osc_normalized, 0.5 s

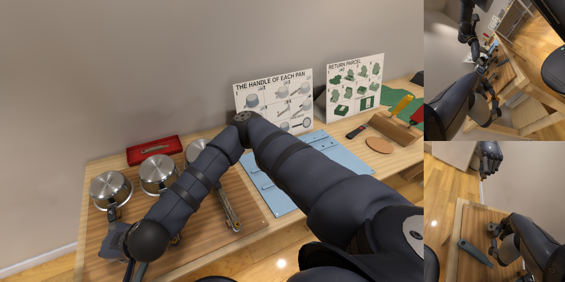R 310 130 858, 5 -1 -100, 53 85 2, 0, tips 17 38 108, 19 57 108, 6 43 74, -10 40 66, -22 39 60. L 299 367 857, 30 -30 -91, 1 95 -31, 5, tips 18 -33 107, 18 -60 108, 7 -45 63, -10 -42 56, -22 -42 50. Base. Head -23 46. Camera 125 -31 1402, 64 -27 -72, -39 -92 0

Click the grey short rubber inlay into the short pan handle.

[-0.009, -0.053, -0.097, -0.010, -0.022, -0.045, 0.68, -0.003, -0.037, -0.009, -0.004, 0.023, -0.003, 0.000, 0.000, 0.000, 0.000, 0.000, 0.000, 0.000, 0.000, 0.000, 0.000, 0.000, 0.000, 0.000, 0.000, 0.000, 1.00, 0.000, 0.000, 0.000, -0.001, 0.007, -0.005, 0.000, 0.000, 0.000, 0.000, 0.000, 0.000, 0.000, 0.000, 0.000, 0.000, 0.000, 0.000, 0.000, 0.000]
